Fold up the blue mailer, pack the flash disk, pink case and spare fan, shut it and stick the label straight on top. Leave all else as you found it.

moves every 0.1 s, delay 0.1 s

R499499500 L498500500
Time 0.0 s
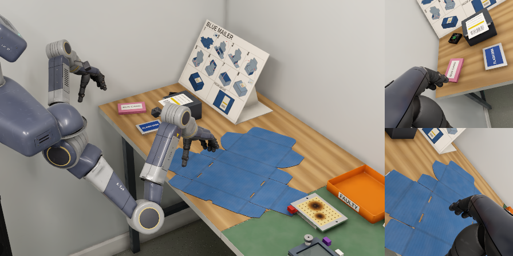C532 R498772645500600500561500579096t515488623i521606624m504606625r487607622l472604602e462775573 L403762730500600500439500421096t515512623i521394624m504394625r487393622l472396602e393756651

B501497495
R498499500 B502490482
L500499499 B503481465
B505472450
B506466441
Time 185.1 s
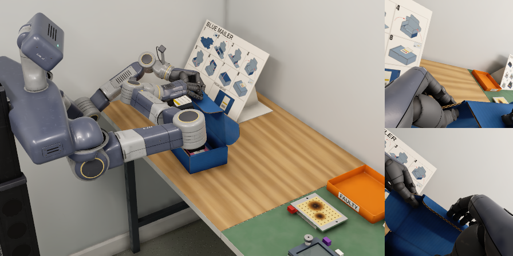C532 R491757700551581528572441538069t515505624i521589625m504590625r487588622l473588610e494728613 L501760727543537418411501454000t515465624i518454624m504451624r488452622l472412610e395782728

R509524504501501499500i500498500m500494501r500501500
R511522505501500499500i500501499
R508514504i500503499
Rm500499500
Rm500502499
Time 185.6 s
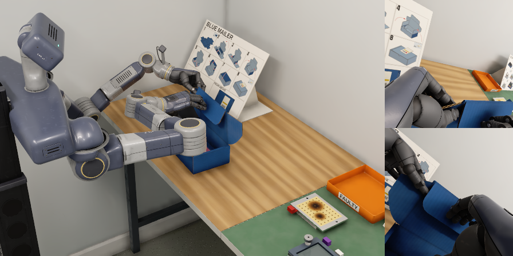C532 R495767702554579529570439537066t515505624i521588625m504585626r487589622l473588609e494734613 L502760728544537418412501453000t515465624i518453624m504451624r488452621l472412610e395782728

Rm500503499
Ri501501501m500503500
Lt500470487r500504498
Ri501500501
hold
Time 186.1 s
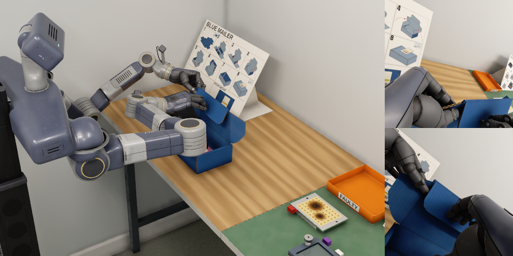C532 R495767702554579529570439537068t515505624i521589626m504588625r487589622l473589609e494734613 L502760728544537418412501453000t515465624i518453624m504451624r488452621l472412610e395782728

hold
L500500500500500500500
hold
hold
R500500499
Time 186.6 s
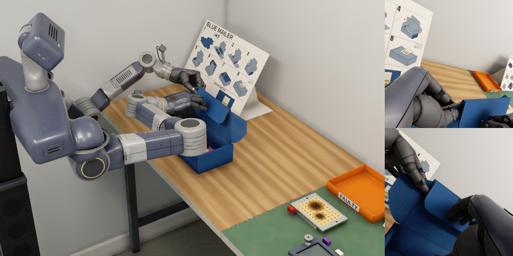C532 R495767702554579529570439537068t515505624i521589626m504588625r487589622l473589609e494734613 L502760728544537418412501453000t514464624i517453624m504451624r487452621l472412610e395782728

Ri500499499
L499499499500500500500
hold
hold
hold
R492484487499495503500t500505500i500493500m500496500r500496500l500498500 Lt499478491i502510496m501503499
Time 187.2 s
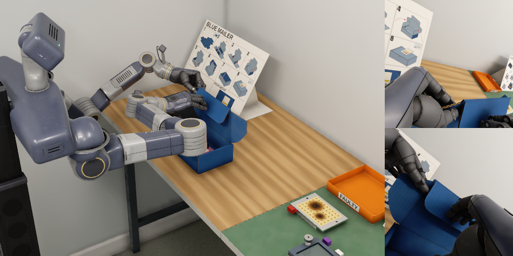C532 R495767702554579529570439537068t515505624i521588625m504588625r487589622l473589609e494734613 L502760728544537418412501453000t514464624i517453624m504451625r487452621l472412610e395782728

R487469473500492506500t500512501i500488501m500488500r500488500l500490500 Lt500492498i501503499m500501500r500501499
R497466462504494508500t500508500i500495500m500498499r500493500l500495500e511488451 Lt500501500i499499500m500499500r500499500l500499500
R509470456507497511500t501517498i500492499m500496499r500494500l499496499e509494438 Lt500502500i498498501m500498500r500498500l500498499
R516473453508498513500t502526495i499487498m500494499r500497500l499498499e504502429 Lt500502500i498494502m500496500r500496500l500497499
R519476454508498514500t502527494i499485498m500490499e497511428 Lt500503500i498493502m500495500r500496500l500497499
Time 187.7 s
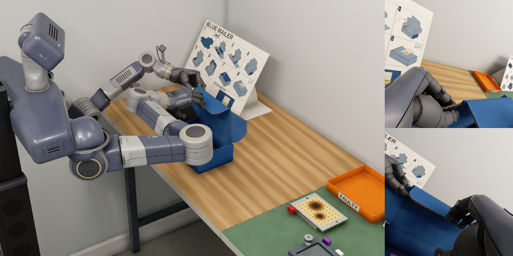C532 R495753685538584539575447540042t516521624i521576625m504581625r487579622l473580610e498731585 L502760728544537418412501453002t514467625i517451625m504450625r487451621l471411609e395782728

R525485457509496517500t499491502i500503501m500497501e488524425 Lt500510499i499485500m500487500r499482502l500491496
R532495459511494520500e478536423 Lt501512499i501486499m500482501r500484501l500492496
R537501460512492521500m500502501e469540431 Lt501507500i502486500m500487501l500493497
R540503462513491522500e467537448 Li504491500m500492500r501492499l501496498
R541505467513492522500t500498500 Lt500499500i503495500l501500500
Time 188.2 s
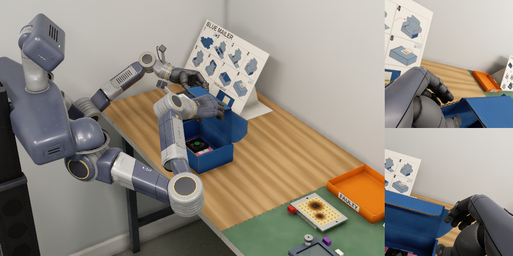C532 R510748663503582557586469541042t515519625i521576625m504576625r487577622l472578609e486748548 L502759728544537418412501453032t515478624i518432626m504431626r487433622l471400605e395781728

R541507476512492521500 Ll501503501
R544511494511492518500 Li501499500r500499500l500502501
R546515511509493515500 L499500501l500502501
R547517520508494514500 L496501502500497501500l500502501
R546517522508495514500e520504544 L493502503500494501500l500504501
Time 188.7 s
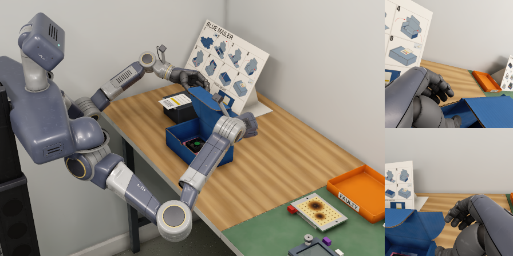C532 R534753659467563570587491549043t515518625i521576625m504576625r487577622l472578609e487760556 L502760728544537418412501453033t515477624i521429626m504429625r488428622l472406607e394782728

R537521525506496511500e518500544 L491500505501495501500l500505502
R525521528504497508500e513501542 L491498508503496502500l500505501
R502514526502499504500e505504524 L491500510505498503500
R482505521e499506505 L491502511506500504500l500504500
R472499518e497506497 L490501511506500504500l500506500
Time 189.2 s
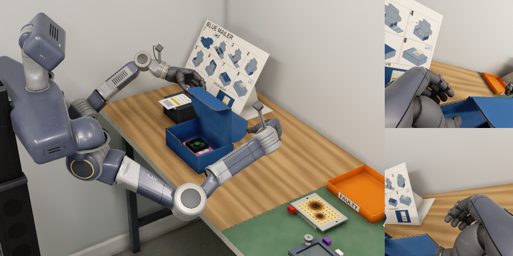C532 R546762673453550573584500554043t515518625i521576625m504576625r487577622l472578609e491762571 L498761733549543424416500446033t515477624i521429626m504429625r488428622l472413609e391782729

R473498515e498504497 L491501511505500503500l499505500
R484499509 L494501507503500502500l500508500
R495500503 Ll500507500
L500500499501500500500l501507500
hold
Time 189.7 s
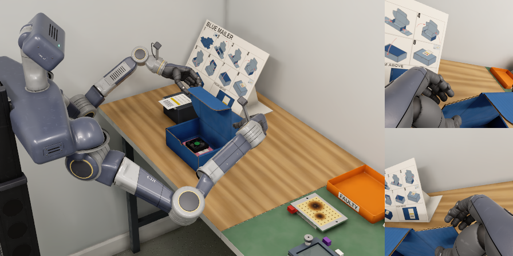C532 R538762678454550573584500554043t515518625i521576625m504576625r487577622l472578609e491763570 L495762736547550427416500446033t515477624i521429626m504429625r488428622l472423609e390781731

Rt500505500i500496500m500495500r500496500l500496500 Lt500497500i500505500m500504500r500505500l500504500
R499499499500499500500t500506500i500495500r500495500l500495500 L497499498500498500500t500496500i500506500m500505500l500505500
R499498499t500506500i500495500m500495500r500495500l500495500 L495500497500495500500i500506500m500505500r500505500l500505500
Rt500505500i500495500m500495500r500495500l500495500 L496500497t500496500i500506500m500505500r500505500l500505500
R498499498500501500500t500505500i500495500m500495500r500495500l500495500 L497499498500498500500i500506500m500505500r500505500l500505500
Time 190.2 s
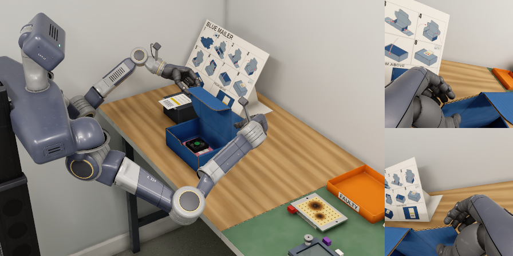C532 R538762678453550573584500554032t515524625i521571625m504571625r487572622l472573609e491763570 L495762736550550429418500442024t515474624i521436626m504434625r488434622l472431609e388783730

R491501492500508500500t500505500i500495500m500494500r500495500l500495500 L496500496500492500500t500496500i500506500m500505500r500506500l500505500
R483501487500515500500t500505500i500495500m500494500r500495500l500495500 L493500492500485500500t500496500i500506500m500505500r500505500l500505500
R480500488500518500500t500505500i500495500m500494500r500499500l500495500 L490499489500482500500t500496500i500506500m500505500r500506500l500505500
R481500492500519500500t500505500i500495500m500494500r500501500l500495500 L490499489500482500500t500496500i500507499m500505500r500500499l500505500
R483500496500519500500t500505500i500495500m500494500l500495500 L492500490500482500500t500496500i500506499m500505500r500499499l500506500
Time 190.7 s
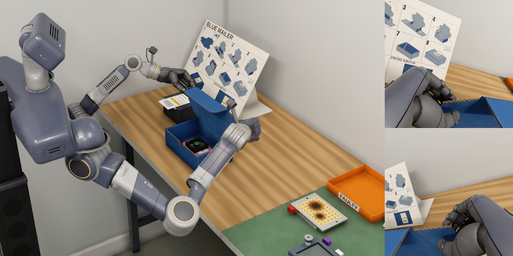C532 R533763674468550580593500537017t515531625i521564625m504563626r487566622l472566609e486764560 L493762733562550440431500428011t515468624i521444626m504441625r487441622l472439609e385788726

R484500499500519500500t500505500i500495500m500500499l500495500 L495501489500482500500t500496500m500505500l500506500
R485500501500519500500t500505500i500495500l500495500 L496501488500482500500t500496500m500505500l501505500
R486500502500519500500i500495500l500495500 L496501487500482500500t500497499m501501499l501506500
R487500502500519501500t500500499i500495500l500495500 L497501485500482500500t501493498i500503499m501502498
R486500503501519501500i500494500l500495500e502513525 L498501484499482500500t501489496i500506498m501504497r501503499
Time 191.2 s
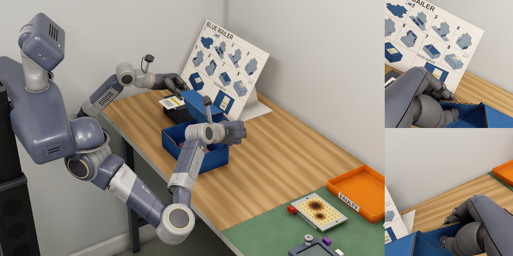C532 R525763674501550586600500499006t514538625i521555626m504562625r487570622l472557609e483772561 L490762728581550468463501407002t515464624i521449625m504445626r487438622l472448610e386796716

R486500505501519500500t501506499i500498499m500499500l500499500e504511529 L500501483499482499500m500505497
R486501508502519499500t502511497i500496497m500498499r500498499e504510534 L501502483500482498500t502490497i499506498m500506498l500501500
R485502509504519499500t502515496i499496497m500497499r500498499e503510537 L502502482500482497500m500506497
R483504511505518498500t502509497i499492497m500496499e501509538 L503504480499483495500i499507497r500503499
R480507513506517497500t503505498i499489496m500495498e498510538 L503507478499484493500i499510496m500506497
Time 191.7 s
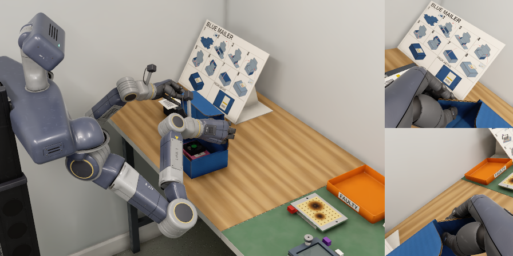C532 R520763676533545583593500463000t513545622i521557626m504563625r487568621l472555609e484777577 L490763721589546498498501400000t515460623i521448626m504445625r488440621l473451609e393798708

R478509514507515497500r500499500e495511535 L504509477500487492500m501507497r499500500
R483509513505508499500t503505498i499490496m501495498 L504507483501493495500t501496499i499512496m501509497l499496502
R492507509 Lm500504498l500498500
R496506508499499501500 L504503494
Li500515495
